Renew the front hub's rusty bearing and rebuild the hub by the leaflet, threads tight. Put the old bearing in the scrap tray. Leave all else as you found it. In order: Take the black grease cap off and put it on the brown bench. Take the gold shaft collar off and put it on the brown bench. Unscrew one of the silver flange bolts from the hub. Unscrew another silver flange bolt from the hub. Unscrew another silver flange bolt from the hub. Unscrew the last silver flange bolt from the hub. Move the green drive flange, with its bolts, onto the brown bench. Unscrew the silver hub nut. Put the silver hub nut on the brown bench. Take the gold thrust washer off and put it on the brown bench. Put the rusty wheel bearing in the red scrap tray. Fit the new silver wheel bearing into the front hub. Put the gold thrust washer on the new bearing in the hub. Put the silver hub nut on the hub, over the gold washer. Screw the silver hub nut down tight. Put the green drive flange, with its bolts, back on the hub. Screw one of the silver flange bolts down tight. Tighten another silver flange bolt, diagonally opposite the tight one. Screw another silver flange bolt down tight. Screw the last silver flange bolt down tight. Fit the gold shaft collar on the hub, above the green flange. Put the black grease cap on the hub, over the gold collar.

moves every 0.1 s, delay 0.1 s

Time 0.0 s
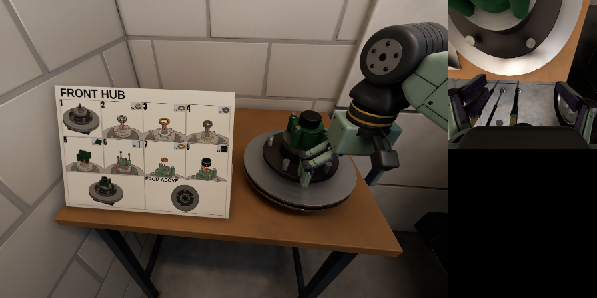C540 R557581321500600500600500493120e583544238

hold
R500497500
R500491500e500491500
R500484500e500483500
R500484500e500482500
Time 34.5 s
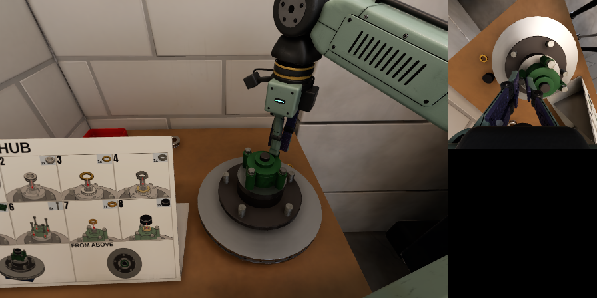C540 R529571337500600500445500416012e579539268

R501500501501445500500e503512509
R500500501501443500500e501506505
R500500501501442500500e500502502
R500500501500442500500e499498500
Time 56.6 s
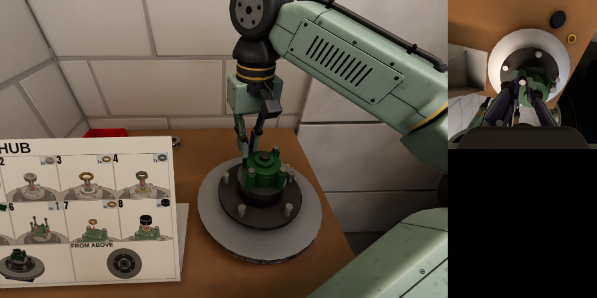C540 R513571337500600500594500534012e576544282

R500500500500451500500e500497497
R500500500500470500500e500494495
R501500500500488500500
hold
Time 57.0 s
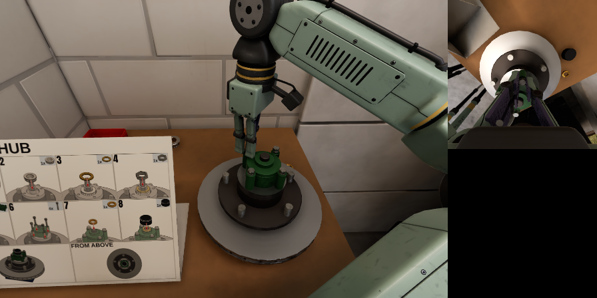C540 R513571337500600500554500584012e576544282

hold
R500500500500522500510
R500500500500545500507e495476481
R500500500500556500500e494477482
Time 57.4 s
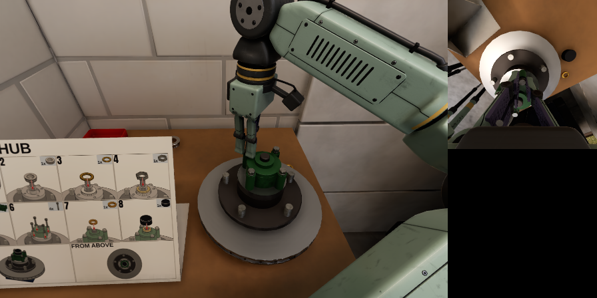C540 R513571337500600500561500579013e576543280

R500500500500555500500e496488491
R500500500500554500500e499496497
R501500500500556500500e500500500
R500500500500555500500e501502501
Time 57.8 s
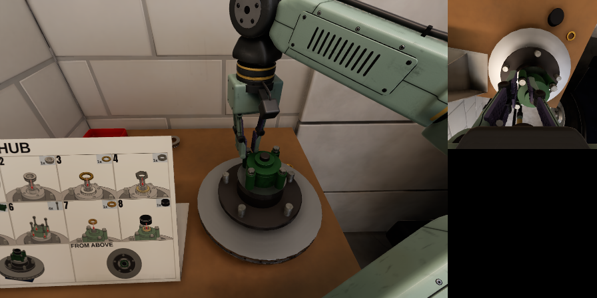C540 R513571337500600500599500510019e574536275

R500500500500556500500e500499499
R500500500500554500500e499497498
R500500500500555500500e500500500
R500500500500556500500e502505504
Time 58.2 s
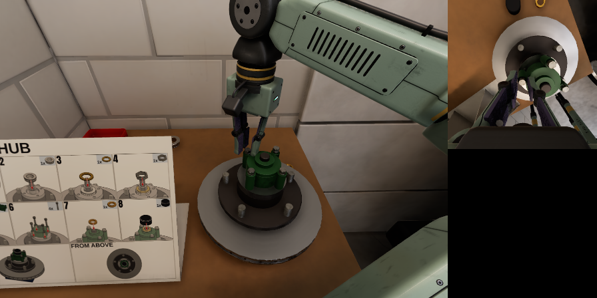C540 R514571337500600500577500436019e574535275

R500500500500553500487e501503502
R500500500500539500500
R500500500500519500500
R500499500500487500500
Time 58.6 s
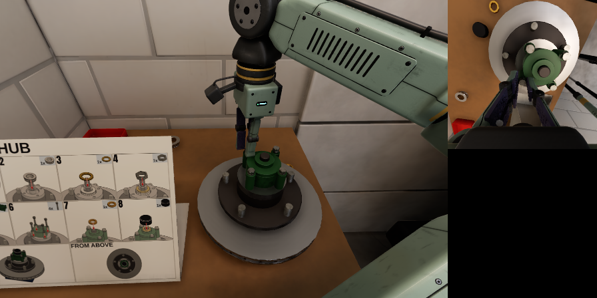C540 R514571337500600500516500401014e574535275

R500499501500458500500
R499499501500444501500
R499499501500443501500e504519514
R499499500500442500500e501505504
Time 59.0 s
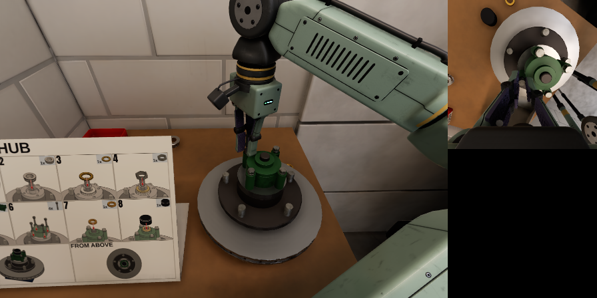C540 R514571337500600500557500418012e576543281

R499499500501442500500e500501501
R499499500500442500500e500501501
R499499500500443500500e500499499
R499499500500443500500e500496496
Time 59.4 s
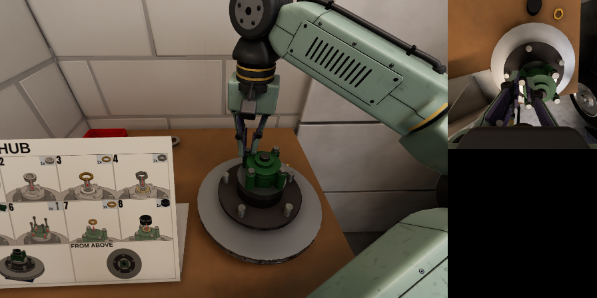C540 R514571337500600500599500487012e576545282

R500499500500441500500e500496497
R500499500500441500500e500500500
R500499499500447500500e500500500
R500499499500466500500
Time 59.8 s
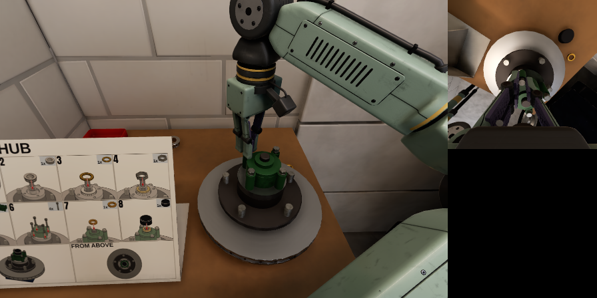C540 R514571337500600500576500565012e576544282

R500499499500487500500
hold
hold
R500499499500523500510e497485489
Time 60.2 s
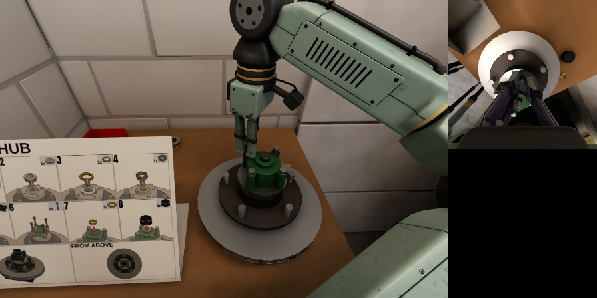C540 R513571337500600500552500585012e576545282

R500499499500545500507
R500499499499556500500
R500500501500555500500e496484488
R501501501500554500500e499495496
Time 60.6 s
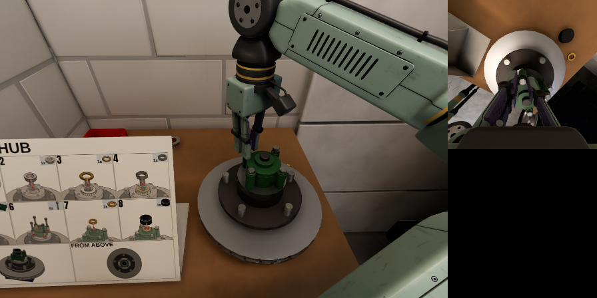C540 R513570337500600500588500548019e575537277

R501500500500555500500e501501499
R500500500500555501500e500499499
R500500500500556500500e501501500
R500500500500556500500e501502502
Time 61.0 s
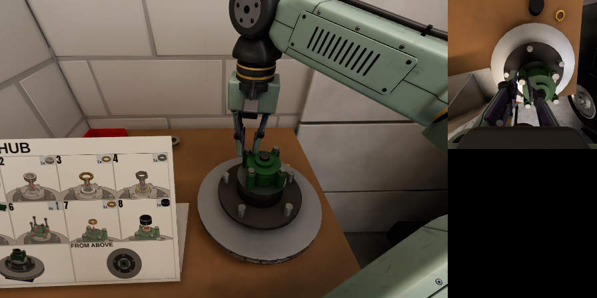C540 R514571337500600500596500471019e574535275

R500500500500555500500e501504502
R500500500500555500500e501502501
R500500500500553500488e499498498
R500500500500539500500e500499499
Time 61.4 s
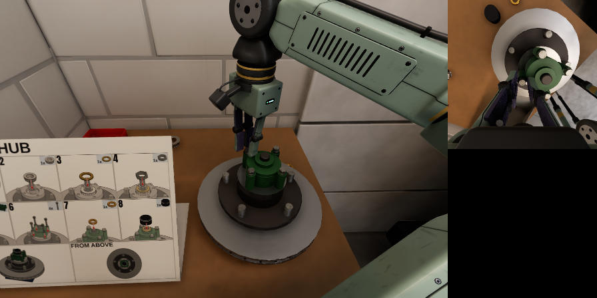C540 R514571337500600500546500411019e574536276

R500500500500519500500
R499500500500487500500
R499499501500459500500
R500499501500444501500e506528521
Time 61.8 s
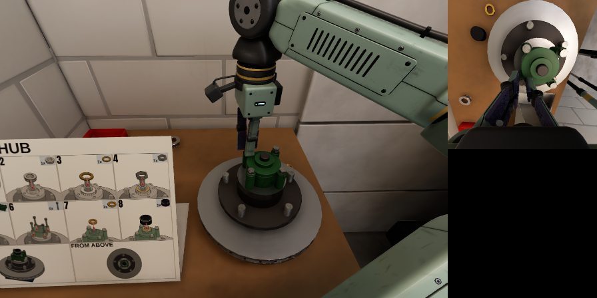C540 R514571337500600500520500402012e575537277

R500499501501442501500e503515510
R499499501501442500500e501505503
R499499501501441500500e500501501
R499499501500441500500e500499500
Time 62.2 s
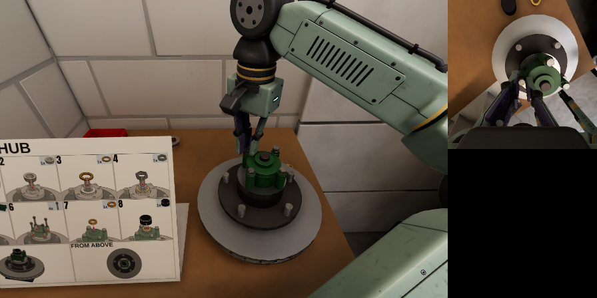C540 R514571337500600500585500447012e576545282

R499499500500442500500e500498499
R499499500500441500500e500501501
R499499500500441500500e500502502
R499499500500441500500e500500500
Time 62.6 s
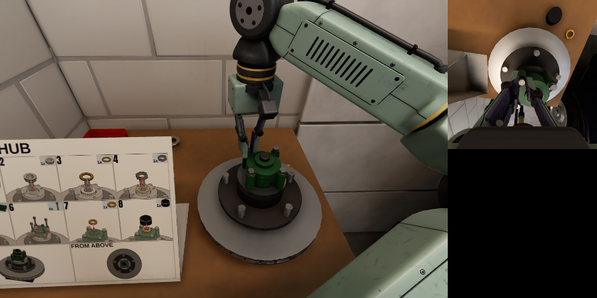C540 R514571337500600500596500527012e576545282

R499500500500446500500e500500500
R499500499500465500500e500500500
R500500499500486500500
hold
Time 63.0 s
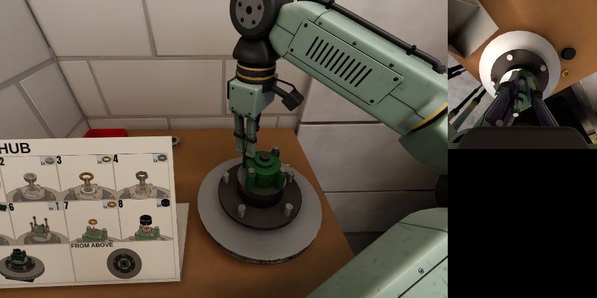C540 R514571337500600500555500584012e576545283

hold
R500500499500521500510
R500500499500542500507e496477482
R500499499500552500500
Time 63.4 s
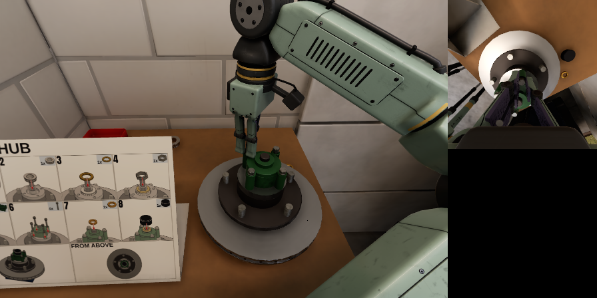C540 R514571337500600500560500580013e576544282

R500499500500551500500e496484488
R500500501500552501500e497490493
R500501501500552501500e499495496
R500500500500551500500e500500500
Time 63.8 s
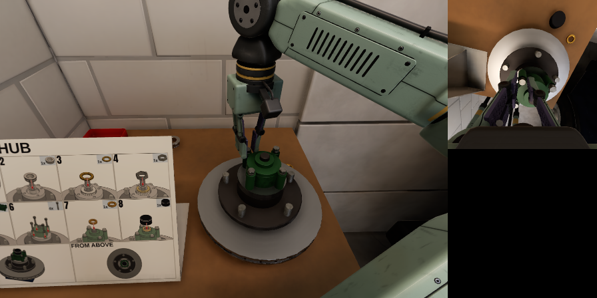C540 R513571337500600500599500517019e574536276

R500500500500552500500e501503502
R500500500500551500500e500502501
R500500500500551500500e500500500
R500499500500551500500e501502501
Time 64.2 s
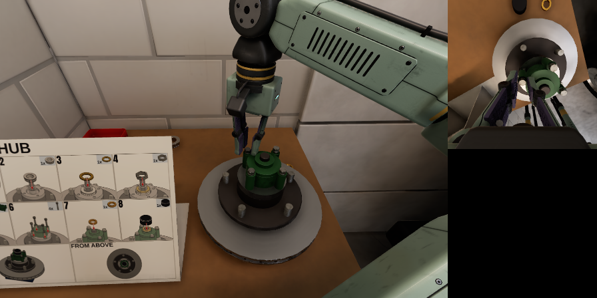C540 R513571337500600500584500445019e574536276

R500500500500550500500e501503502
R500500500500551500500e500498498
R500500500500550500488e500499499
R500500499500537500500
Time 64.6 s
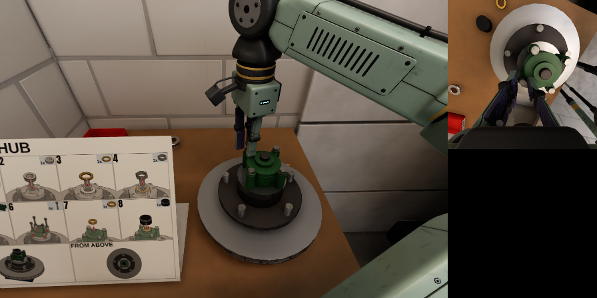C540 R513570337500600500524500403019e574536276

R500500500500519500500e500500499
R500500500500488500500
R500500500500462500500
R500500501500449500500e506526520
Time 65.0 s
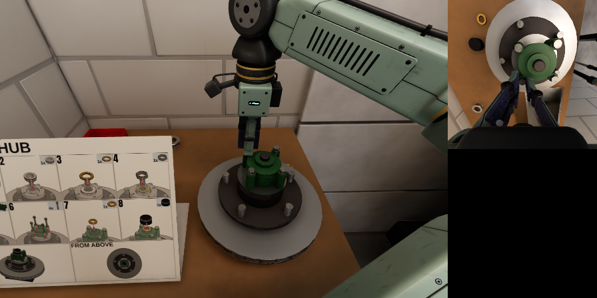C540 R514570337500600500499500400012e575537277

R500500501500447500500e503514511
R500500501500445500500e501504503
R500500501500446500500e501504502
R500500501500446500500e501503501
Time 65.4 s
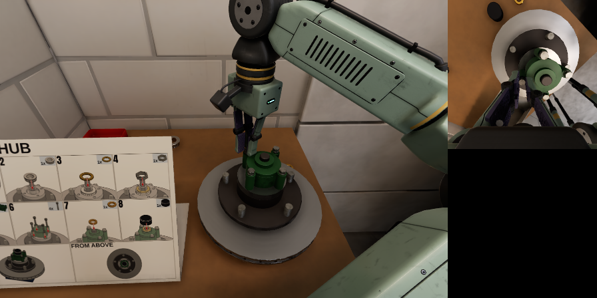C540 R513571337500600500567500426011e576544282

R500500501500446500500e500499499
R500500500500446500500e500499499
R500500500500446500500e500500500
R500500500500446500500e500498498
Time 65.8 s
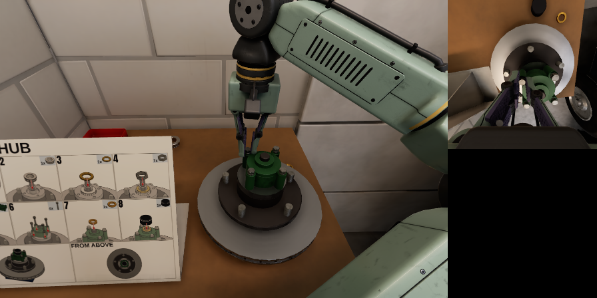C540 R514571337500600500600500495011e576544282

R500500500500446500500e500502501
R500500500500446500500e500503503
R500500500500450500500e500498499
R500500500500468500500e499494496
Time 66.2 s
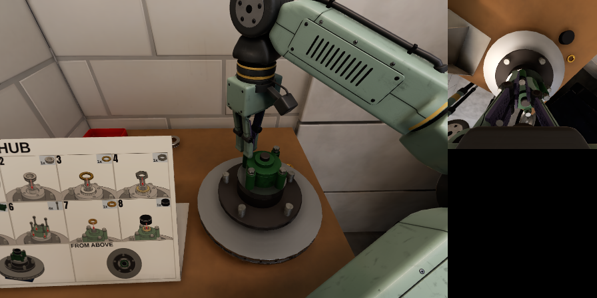C540 R514570337500600500574500567011e576545282

hold
R500500500500498500500
hold
R500500500500504500510
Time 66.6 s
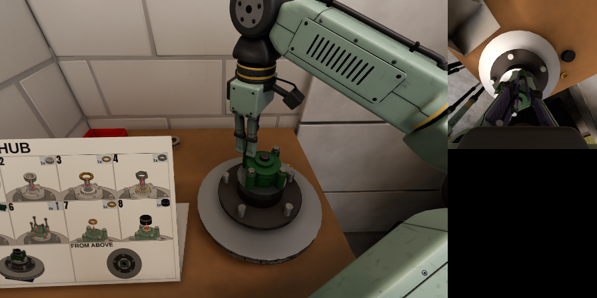C540 R514570337500600500553500585011e576544281

R500500500500523500508
R500500500500543500500e495476482
R500499500500553500500e495478484
R500499500500555500500e497488491
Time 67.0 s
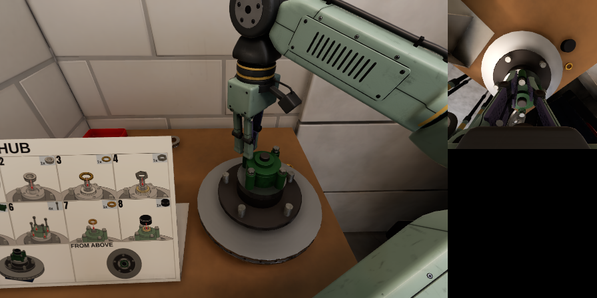C540 R513571337500600500576500565019e575539278

R500500500500555501500e499496496
R500500500500556500500e500500499
R500500500500555500500e500501501
R500500500500555500500e500499499
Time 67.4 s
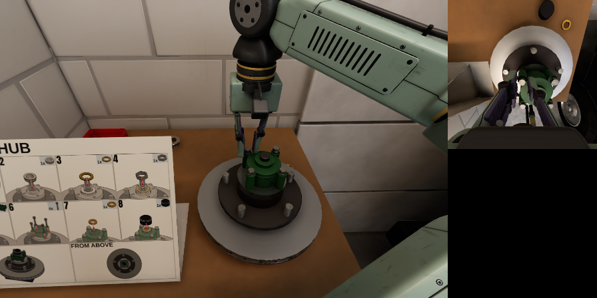C540 R514570337500600500599500490019e574536276

R500500500500555500500e500498498
R500500500500555500500e500500500
R500500500500556500500e501504503
R500500500500557500500e502505503
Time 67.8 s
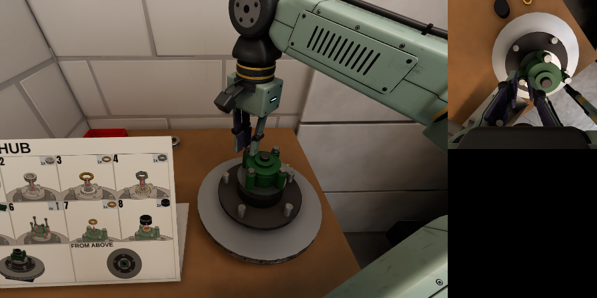C540 R514570337500600500562500422019e574535275

R500500500500556500500e499496497
R500500500500552500487e497490492
R500500500500538500500
R500500500500518500500e501502500
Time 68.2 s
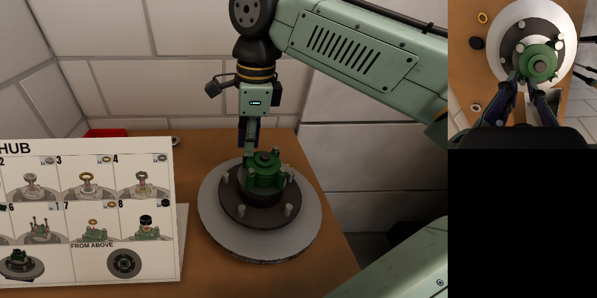C540 R514570337500600500486500401017e574534275

R500500501501487500500
R500500501500459500500
R500500501500445500500
R500500501500442501500e504521516
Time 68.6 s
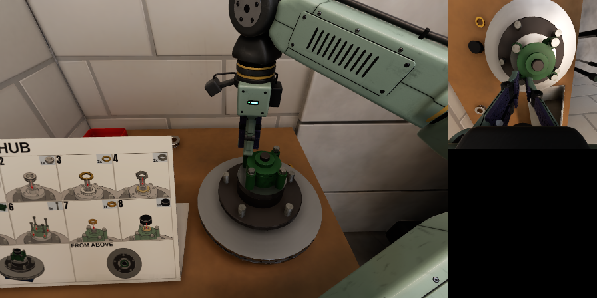C540 R513570337501600500497500400012e575539278

R500500501500441501500e502508505
R500500501501442500500e500500500
R500500501501441500500e500499499
R499500501500443500500e500501501
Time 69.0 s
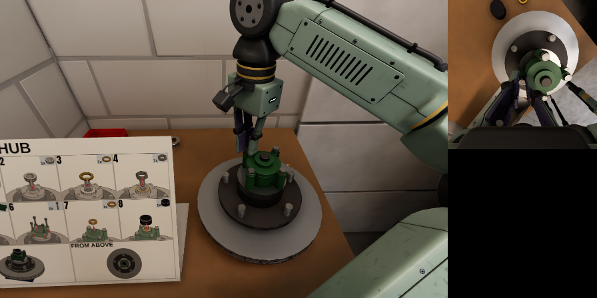C540 R514570337500600500573500431011e576544282

R499500500500442500500e500502502
R499500500500441501500e500501500
R499500500500442501500e500499499
R499500500500443500500e500501501
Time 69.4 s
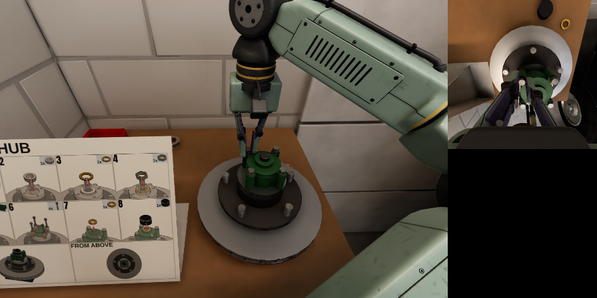C540 R514570337500600500600500509011e576544282

R500500500500443500500e500499499
R500500500500446500500e500497497
R500500499500465500500
hold
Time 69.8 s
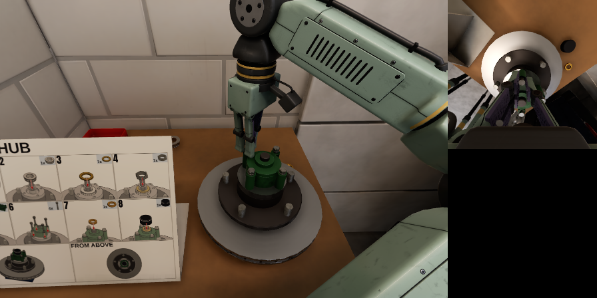C540 R514570337500600500562500578011e576544282

hold
hold
R500500499500522500510e498486489
R500500499500545500507
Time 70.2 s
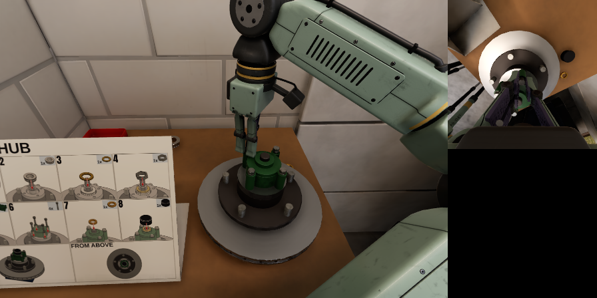C540 R514570337500600500553500585011e576545282

R500500500500556500500
R500500501500556500500e495483487
R500500500500555501500e499496496
R500499500500556501500e502504502
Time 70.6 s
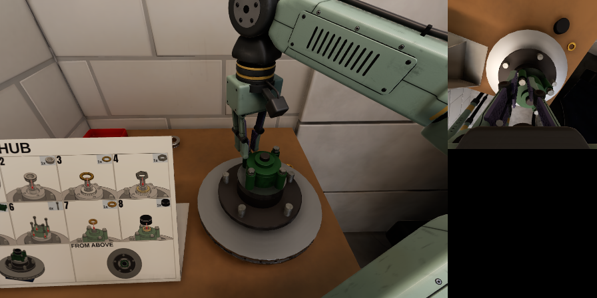C540 R514570337500600500595499530019e574535275

R500500500500555500500e501503503
R500500500500556500500e500500500
R500500500500556500500e499498499
R500500500500556500500e500500500
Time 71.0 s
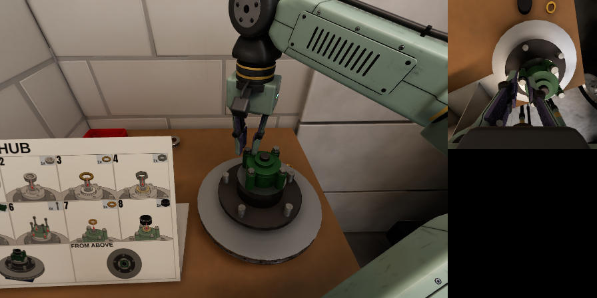C540 R513570337500600500588500452019e574536276

R500500500500555500500e500501501
R500500500500556500500e500499499
R500500500500555501500e500497497
R500500500500552500488e499495495
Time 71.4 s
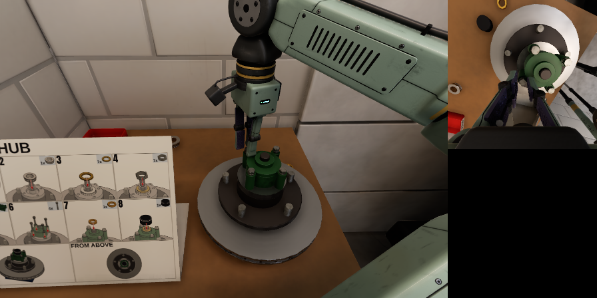C540 R513570337500600500525500403019e574535276

R500500500500539500500
R500500500500520500500
R500500500500487500500
R501499501500459500500
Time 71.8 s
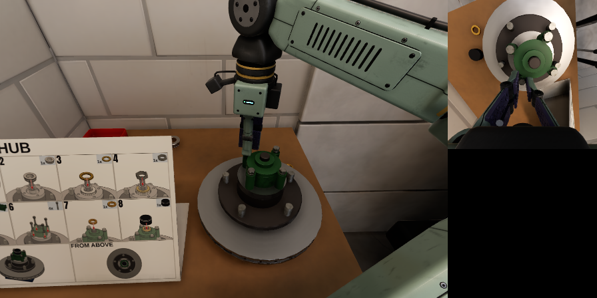C540 R513570337500600500470500405013e573533274

R500499501500445500500
R500499501500442501500e506528521
R500499501500441501500e503513509
R500499501501441500500e500502502
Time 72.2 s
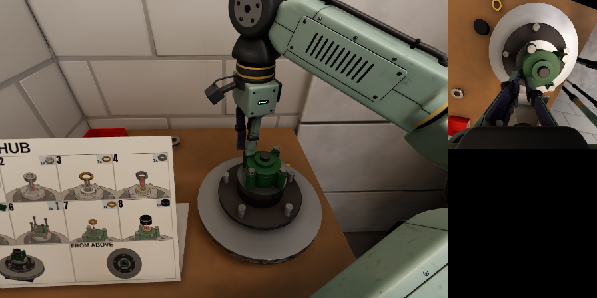C540 R513570337500600500537500407012e576543282

R500499501501442500500e500498498
R500499501500442500500e500499499
R500499501500440500500e500501501
R499499501500442500500e500502502
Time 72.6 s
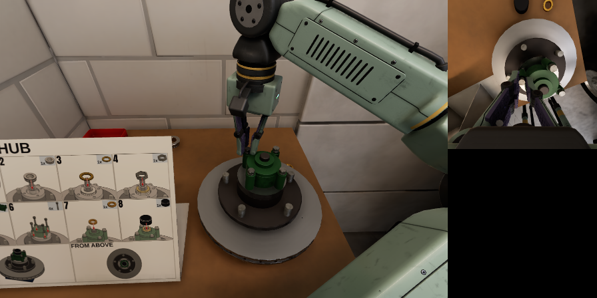C540 R514570337500600500594500467012e576544282

R499499500500442500500e500500500
R499500500500443500500e500499499
R499500500500442500500e500501501
R499500500500447500500e501501500
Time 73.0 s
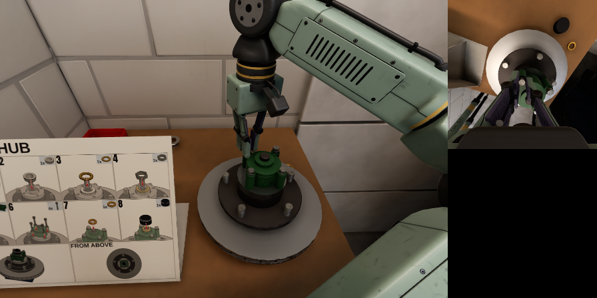C540 R514570337500600500588500548012e576544282

R499500500500465500500
Re500500500
hold
hold
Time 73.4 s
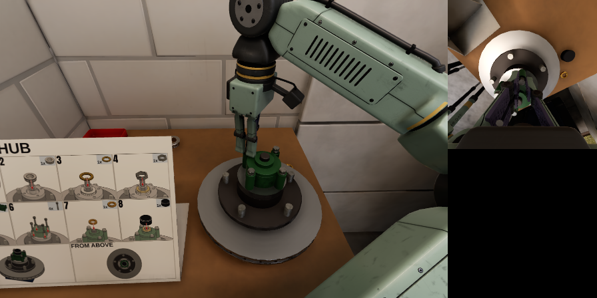C540 R514570337500600500553500585012e576545283

R500500499500522500510
R500500499500545500507e496476481
R500499500500556500500
R500499500500555501500e496484487
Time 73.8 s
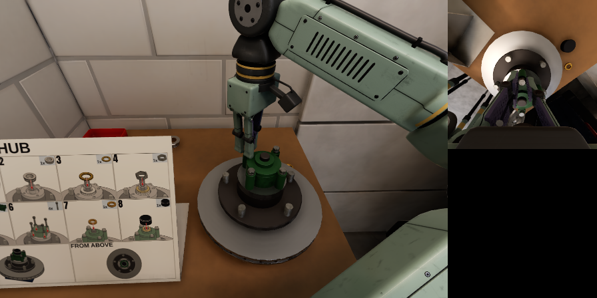C540 R513570337501600500576500565019e575540279

R500500500500556501500e500497497
R501500500500555500500e501502501
R500500500500555500500e500499499
R500500500500556500500e499498498
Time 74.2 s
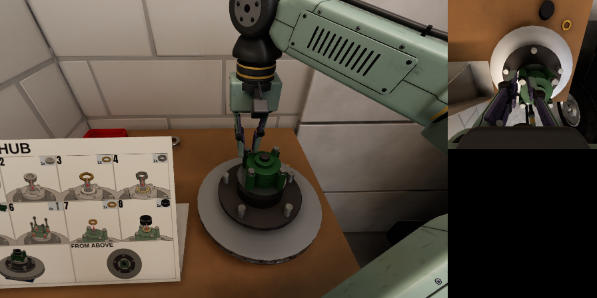C540 R513570337500600500600500490019e574536276

R500500500500556500500e500500499
R500500500500556500500e500501500
R500500500500556500500e502504503
R500500500500556500500e500499499
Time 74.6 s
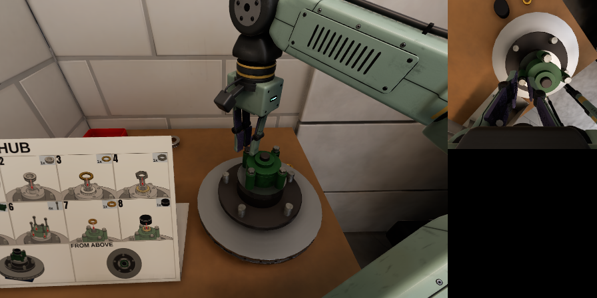C540 R513570337500600500562500421019e574535275

R500500500500555500500e499497498
R500500500500552500488e497492493
R500500500500539500500e498494496
R500500500500520500500
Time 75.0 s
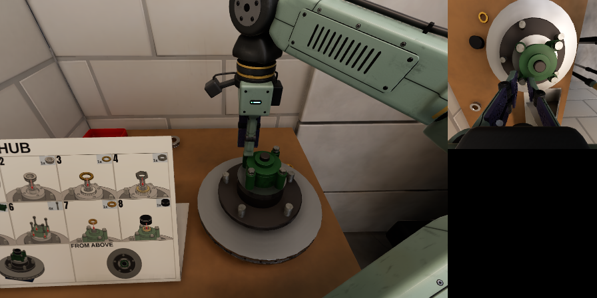C540 R514570337500600500487500401018e574534275

R500500500500488500500
R500500500500459500500
R500500500500444500500
R500500500500443501500e505525519
